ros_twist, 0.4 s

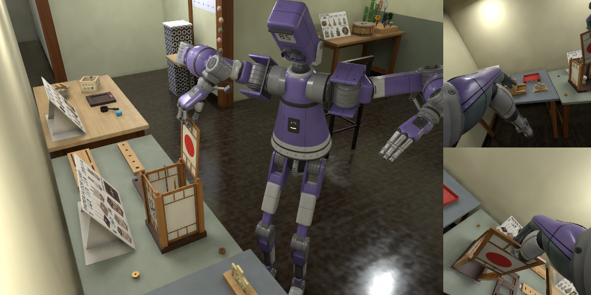R 460 -250 511, -8 -19 -98, 85 -53 3, 2, tips 16 38 124, 24 54 126, 6 55 125, -10 43 55. L 288 400 490, 17 -38 -91, -95 20 -26, 96, tips 15 12 123, 21 -106 124, 4 -106 125, -13 -107 122. Base. Camera 1410 439 1095, -74 -44 -51, -50 87 -2

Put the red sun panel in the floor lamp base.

right_twist: {linear: {x: 0.003, y: -0.006, z: -0.004}, angular: {x: 0.10, y: -0.05, z: 0.00}}
right_gripper: {position: 0.000}
right_thumb: {thumb_x: 0.000, thumb_y: 0.000, thumb_z: 0.000}
right_index: {index_x: 0.000, index_y: 0.000, index_z: 0.000}
right_middle: {middle_x: 0.000, middle_y: 0.000, middle_z: 0.000}
right_ring: {ring_x: 0.000, ring_y: 0.000, ring_z: 0.000}
left_twist: {linear: {x: 0.000, y: 0.000, z: 0.000}, angular: {x: 0.00, y: 0.00, z: 0.00}}
left_gripper: {position: 0.096}
left_thumb: {thumb_x: 0.000, thumb_y: 0.000, thumb_z: 0.000}
left_index: {index_x: 0.000, index_y: 0.000, index_z: 0.000}
left_middle: {middle_x: 0.000, middle_y: 0.000, middle_z: 0.000}
left_ring: {ring_x: 0.000, ring_y: 0.000, ring_z: 0.000}
cmd_vel: {linear: {x: 0.000, y: 0.000}, angular: {z: 0.000}}
